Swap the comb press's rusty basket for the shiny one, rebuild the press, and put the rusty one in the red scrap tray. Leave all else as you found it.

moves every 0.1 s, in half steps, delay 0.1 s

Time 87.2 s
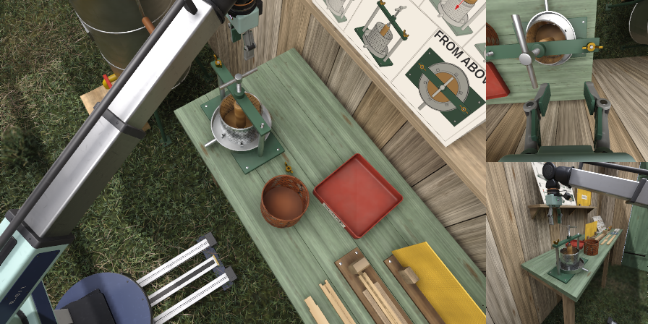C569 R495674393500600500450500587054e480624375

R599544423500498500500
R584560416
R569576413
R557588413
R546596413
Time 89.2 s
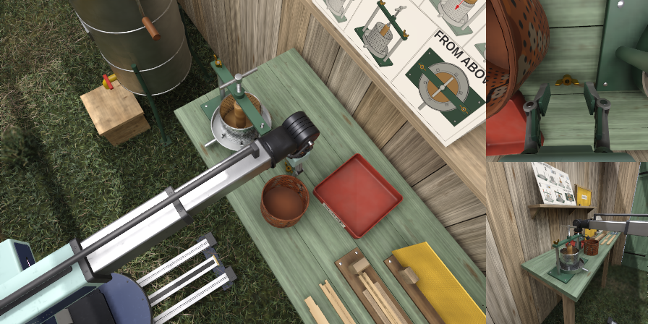C569 R527741339500600500448500585054e506685326

hold
R500516500
R500532500
R500540500
R500534500
R500520500
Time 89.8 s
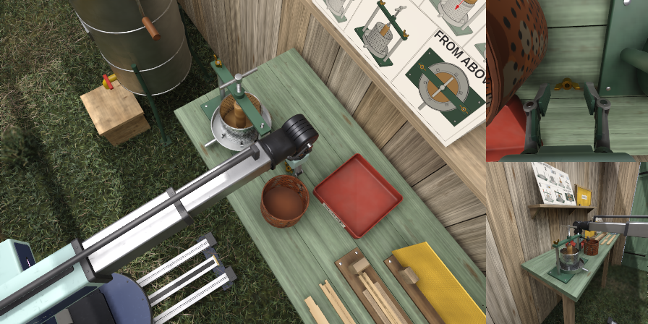C569 R527745339500600500448500585054e506688326

hold
hold
R500502500500500500483
hold
hold
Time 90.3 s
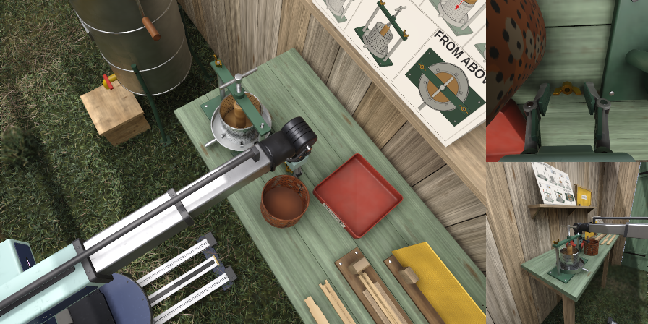C569 R527748339500600500448500585054e506691326

hold
hold
hold
R500476502500498500500
R501450506500494500500
R501414514500490500500
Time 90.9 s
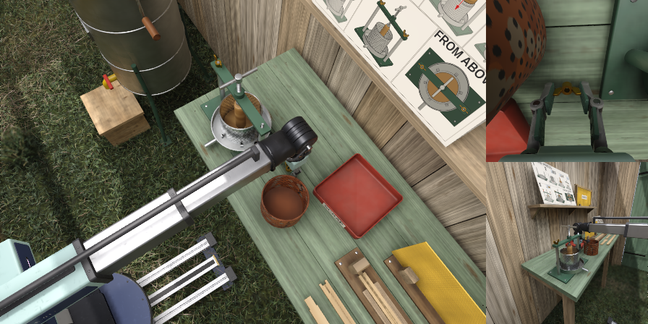C569 R527746339500600500447500585040e506690326

R504392521500486500500
R505376529500484502500
R504372533500484502500
R498370534500484500500
R492370535500484500500
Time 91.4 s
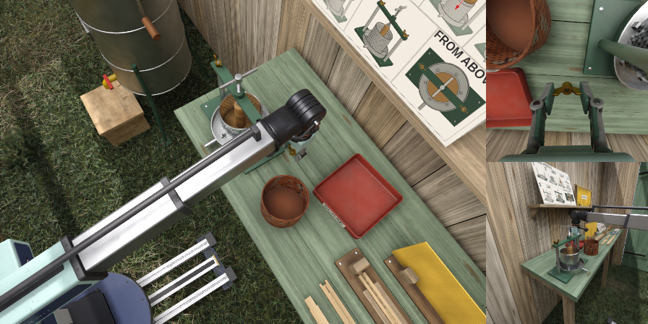C569 R528722345500600500439500579040e507670330

R478372533500484500500
R462378530500484500500
R439392521500484500500
R419410512500484500500
R408438506500486500500
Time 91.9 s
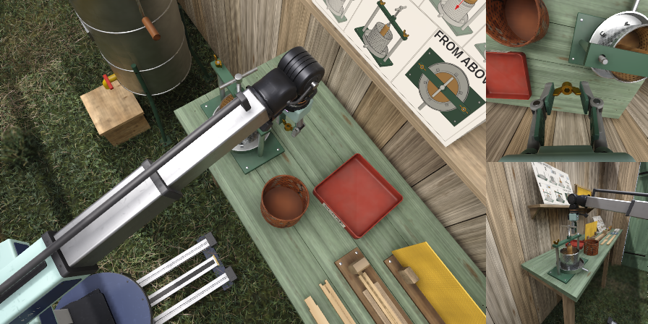C569 R520696351500600500430500571040e502647336

R412462502500488500500
R435490498500492502500
R462508499500494502500
R484514499
hold
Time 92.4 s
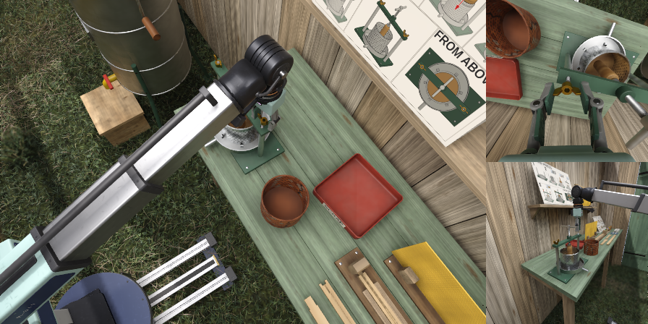C569 R506691351500600500425500566040e487640336

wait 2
R500500500
hold
R500502500
R500508500
R500512500
R500514500
